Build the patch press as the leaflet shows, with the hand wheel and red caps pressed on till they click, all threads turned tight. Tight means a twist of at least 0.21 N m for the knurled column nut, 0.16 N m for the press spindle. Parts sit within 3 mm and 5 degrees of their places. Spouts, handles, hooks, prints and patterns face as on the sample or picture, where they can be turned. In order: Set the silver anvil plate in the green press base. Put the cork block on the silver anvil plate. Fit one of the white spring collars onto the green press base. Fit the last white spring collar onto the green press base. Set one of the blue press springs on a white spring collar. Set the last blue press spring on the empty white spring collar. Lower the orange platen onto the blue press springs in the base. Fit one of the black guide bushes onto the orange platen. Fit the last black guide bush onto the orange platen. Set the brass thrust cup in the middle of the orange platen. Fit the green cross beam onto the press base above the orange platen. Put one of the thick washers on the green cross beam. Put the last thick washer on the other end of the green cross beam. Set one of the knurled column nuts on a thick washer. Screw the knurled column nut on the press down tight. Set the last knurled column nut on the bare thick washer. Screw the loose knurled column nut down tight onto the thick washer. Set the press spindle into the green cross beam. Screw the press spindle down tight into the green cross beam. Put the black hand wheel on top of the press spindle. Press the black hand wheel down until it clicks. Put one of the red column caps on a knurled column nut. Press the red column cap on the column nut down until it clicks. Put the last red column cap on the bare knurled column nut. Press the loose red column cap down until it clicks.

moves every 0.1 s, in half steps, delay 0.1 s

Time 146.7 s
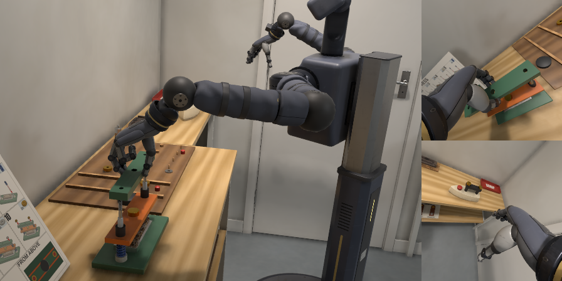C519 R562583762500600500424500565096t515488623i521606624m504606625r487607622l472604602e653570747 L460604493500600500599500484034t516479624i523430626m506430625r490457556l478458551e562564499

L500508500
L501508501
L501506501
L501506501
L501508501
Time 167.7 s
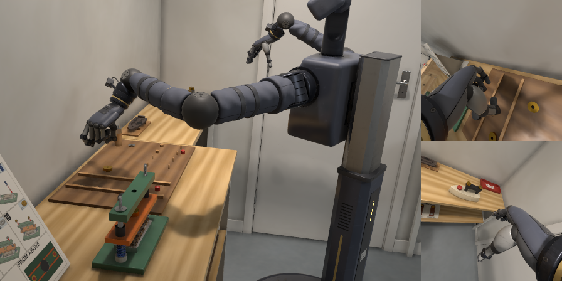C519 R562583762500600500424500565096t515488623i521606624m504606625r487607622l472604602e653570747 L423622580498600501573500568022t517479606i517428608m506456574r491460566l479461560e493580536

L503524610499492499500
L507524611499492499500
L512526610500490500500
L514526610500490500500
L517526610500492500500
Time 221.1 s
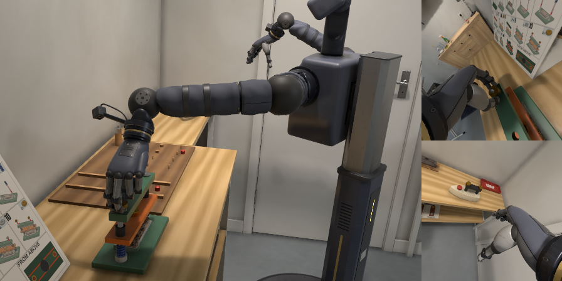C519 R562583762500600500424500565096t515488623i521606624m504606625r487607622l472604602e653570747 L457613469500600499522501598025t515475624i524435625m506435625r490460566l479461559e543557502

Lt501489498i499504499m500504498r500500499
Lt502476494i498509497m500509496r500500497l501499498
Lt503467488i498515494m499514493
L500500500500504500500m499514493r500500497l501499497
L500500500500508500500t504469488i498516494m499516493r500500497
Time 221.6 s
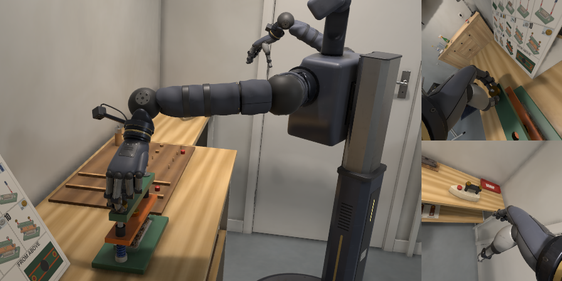C519 R562583762500600500424500565096t515488623i521606624m504606625r487607622l472604602e653570747 L457613469500600499523501597020t514472624i524436625m506437624r490460563l479460557e543557502

L500500500500518500500l500500498
L501500499500530500500t504475492i497513496m500513495r500500497l500500498
L501498499500538500500t503479493i498512496m500510496l500500498
L501498499500540500500m500509497r500500497l500499498
L501500499500540500500t500477492i498513496l500499498
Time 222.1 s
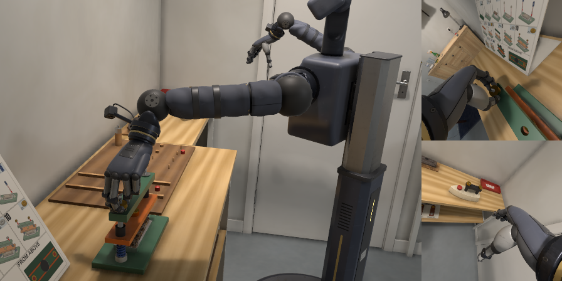C519 R562583762500600500424500565096t515488623i521606624m504606625r487607622l472604602e653570747 L457613469500600499548501588020t518472624i524436625m506440624r491460559l479460554e550557501

L500500500500540500500t499473490i498515495m500509496r499499498l500499498
L500500500500540500500t498470488i498517494m500510495l500499498
L500500500500540500500t497470488i498519493
L499498499500540500500r500499499
L499498499500540500500t495470488m500508496
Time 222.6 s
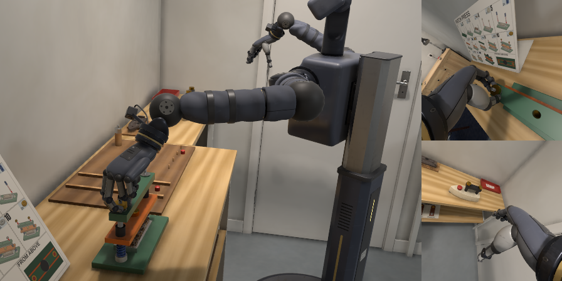C519 R562583762500600500424500565096t515488623i521606624m504606625r487607622l472604602e653570747 L458613468500600499576501565018t521472624i524435625m506443623r490459557l478459551e556560500

L500498500500528500500
L499498501t492469488m500506497r500498499
L499498501500504500500
hold
Lt491469487m499505497
Lt492473490i498517495m499504498
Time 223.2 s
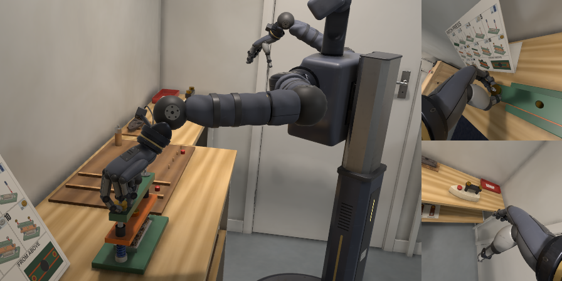C519 R562583762500600500424500565096t515488623i521606624m504606625r487607622l472604602e653570747 L458613468500600499583501556018t521472624i523434625m506443623r490457556l478459551e557561499

Lt496489497i499507498m500502499
L499500501t500501500i500499500m501500500
L499500501t500502500i501498500m501498500
Lt500503500i501497500m500497500
Lt499503500i500497500m500495500
Lt497509500i500491500m500484501r500502504l500500502
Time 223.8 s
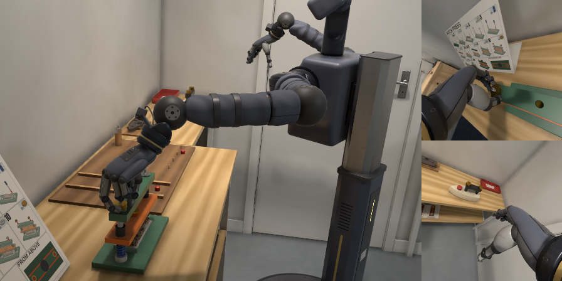C519 R562583762500600500424500565096t515488623i521606624m504606625r487607622l472604602e653570747 L457613468500600499583501555025t522475624i524431626m506440624r490457556l478459551e557562499

Lt495507500i500493500m500482501l500501503
Lt495505500i500496500r500502507l501502506
Lt496501500m500496501
Li500501500m500501501l500500503
Lr500500502l500500502
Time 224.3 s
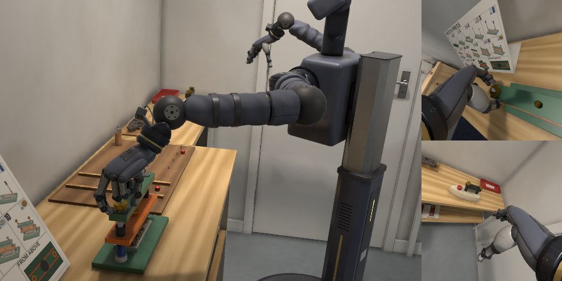C519 R562583762500600500424500565096t515488623i521606624m504606625r487607622l472604602e653570747 L457613468500600499584501555043t516482624i523425626m506424626r490459563l478460557e557562499

Lm500502500r500500502l500500502
Lr500500502
Lr500500502
L500498500t499501500i500499500m500499500
L500488500
L500476500
L501452501m500499500l500501501
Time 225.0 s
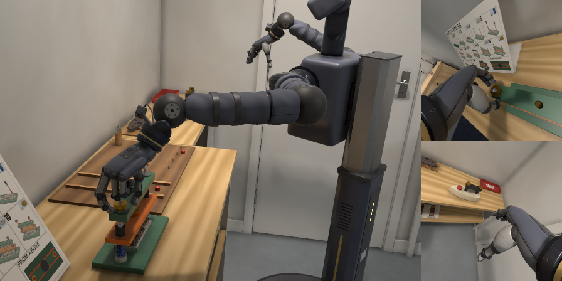C519 R562583762500600500424500565096t515488623i521606624m504606625r487607622l472604602e653570747 L457610468500600499584501555043t515483624i524424626m506424626r490459566l479460559e557561500

L500428506500502500500
L502424528500506500500
L503436556500510500500
L502460585500516500500
L501484603501520499500
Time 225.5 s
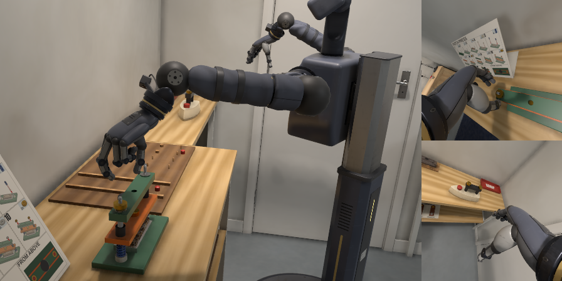C519 R562583762500600500424500565096t515488623i521606624m504606625r487607622l472604602e653570747 L458594479499600499587501549044t515483624i524424626m506423626r490459566l478461560e559555500

L502506612501522499500e514502499
L502518612501522501500e510508498
L500528610503522500500e504508498
L502534609501520499500e496506499
L502538609501520499500
